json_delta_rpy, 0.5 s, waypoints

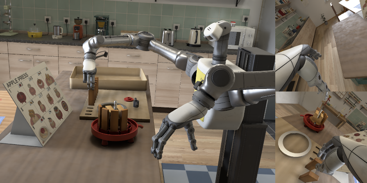R 661 -247 131, 0 -1 -100, 1 100 -1, 21, tips 16 32 134, 26 69 136, 7 69 135, -11 44 71. L 343 575 212, 0 0 -100, -94 -34 0, 104, tips 9 10 133, 25 -112 135, 6 -113 135, -11 -113 131. Camera 507 1340 625, -6 -95 -31, -100 4 6

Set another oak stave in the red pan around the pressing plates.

{"right": {"position": {"x": -0.2, "y": -0.1, "z": -6.7}, "rotation": {"roll": 0.0, "pitch": -0.1, "yaw": 0.0}, "grip": 0.16, "thumb": {"thumb_x": 0.5, "thumb_y": 3.0, "thumb_z": 0.0}, "index": {"index_x": 0.0, "index_y": -4.0, "index_z": 0.0}, "middle": {"middle_x": 0.0, "middle_y": -2.5, "middle_z": 0.0}, "ring": {"ring_x": 0.0, "ring_y": 0.0, "ring_z": 0.1}}, "left": {"position": {"x": -0.1, "y": -0.1, "z": 0.2}}}
